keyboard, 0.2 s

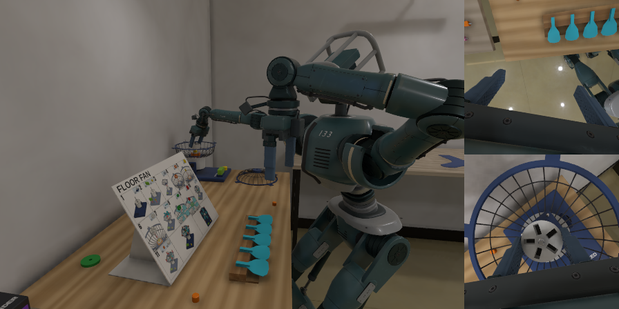R -217 317 1597, -34 91 25, 59 0 81, 58. L 109 176 610, 0 100 1, 51 0 86, 110. Base. Camera 507, 0 23 97, 100 0 0

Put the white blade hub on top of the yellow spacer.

R> f11 x10
